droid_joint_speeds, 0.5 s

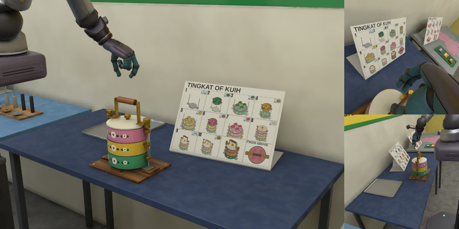R joints 91 50 70 135 62 -52 -55, 388 -209 349, 14 9 -99, 49 -87 -1, 31, tips 15 24 125, 23 70 126, 6 70 126, -10 40 66, -21 39 60. Torso joints 915. Base. Camera -696 -1260 659, 75 58 -30, 61 -79 -1

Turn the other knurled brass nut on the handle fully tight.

[-0.17, -0.44, -0.91, -0.38, 0.13, 1.73, -1.20, 0.68, 0.000, 0.000, 0.000, 0.000, 0.000, 0.000, 0.000, 0.000, 0.000, 0.000, 0.000, 0.000, 0.000, 0.000, 0.000, 0.001, 0.000, 0.000, 0.000]
